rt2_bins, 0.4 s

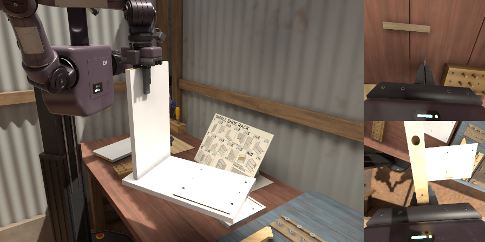R 440 -269 553, 0 3 -100, 97 -25 -1, 16. L 299 274 53, 0 0 -100, -66 -76 0, 2. Base. Camera 754 -992 711, -25 92 -31, 97 26 1

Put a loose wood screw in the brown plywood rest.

0 129 128 128 128 128 128 255 127 130 104 128 128 128 255 128 128 128
